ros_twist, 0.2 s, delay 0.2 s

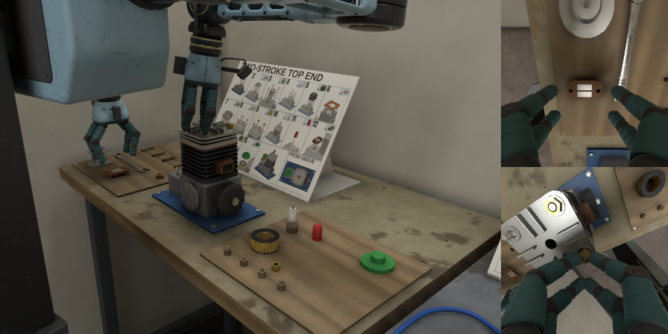R 319 33 194, -13 11 -98, -63 -77 0, 7, tips 18 -11 131, 19 13 131, -19 5 130, -19 -5 130. L 359 360 63, 0 0 -100, 98 -21 0, 64, tips 18 40 131, 19 -40 131, -19 -40 131, -19 40 131. Base. Camera -278 -561 412, 74 57 -34, 61 -79 0

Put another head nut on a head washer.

right_twist: {linear: {x: 0.040, y: 0.001, z: -0.001}, angular: {x: 0.02, y: 0.01, z: -2.22}}
right_gripper: {position: 0.000}
right_thumb: {thumb_x: 0.000, thumb_y: 0.000, thumb_z: 0.000}
right_index: {index_x: 0.000, index_y: 0.000, index_z: 0.000}
right_middle: {middle_x: 0.000, middle_y: 0.000, middle_z: 0.000}
right_ring: {ring_x: 0.000, ring_y: 0.000, ring_z: 0.000}
left_twist: {linear: {x: 0.000, y: 0.000, z: 0.000}, angular: {x: 0.00, y: 0.00, z: 0.00}}
left_gripper: {position: 0.064}
left_thumb: {thumb_x: 0.000, thumb_y: 0.000, thumb_z: 0.000}
left_index: {index_x: 0.000, index_y: 0.000, index_z: 0.000}
left_middle: {middle_x: 0.000, middle_y: 0.000, middle_z: 0.000}
left_ring: {ring_x: 0.000, ring_y: 0.000, ring_z: 0.000}
cmd_vel: {linear: {x: 0.000, y: 0.000}, angular: {z: 0.00}}
